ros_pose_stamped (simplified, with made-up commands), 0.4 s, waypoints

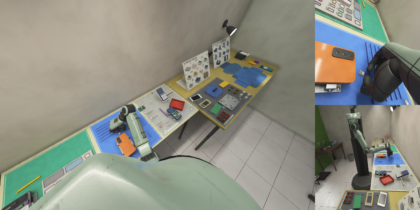R 166 509 20, 1 0 -100, -79 62 0, 5, tips 22 39 129, 24 73 131, 8 53 89, -13 49 80. Base. Head 40 52. Camera 88 49 805, 47 40 -78, 64 -76 0
pose: {position: {x: 0.1657, y: 0.5088, z: 0.0197}, orientation: {x: -0.439, y: 0.899, z: -0.001, w: 0.003}}
gripper: {position: 0.0045}
thumb: {thumb_x: 0.0219, thumb_y: 0.0394, thumb_z: 0.1287}
index: {index_x: 0.0238, index_y: 0.0734, index_z: 0.1311}
middle: {middle_x: 0.0083, middle_y: 0.0527, middle_z: 0.0895}
ring: {ring_x: -0.0134, ring_y: 0.0486, ring_z: 0.0796}
base: {forward: 0.0000, left: 0.0000, turn_left: 0.000}
head: {pan: 0.701, tilt: 0.901}

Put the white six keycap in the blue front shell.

pose: {position: {x: 0.1543, y: 0.5058, z: 0.0066}, orientation: {x: -0.437, y: 0.900, z: 0.001, w: 0.002}}
gripper: {position: 0.0048}
thumb: {thumb_x: 0.0218, thumb_y: 0.0390, thumb_z: 0.1293}
index: {index_x: 0.0237, index_y: 0.0735, index_z: 0.1310}
middle: {middle_x: 0.0083, middle_y: 0.0527, middle_z: 0.0896}
ring: {ring_x: -0.0133, ring_y: 0.0487, ring_z: 0.0790}
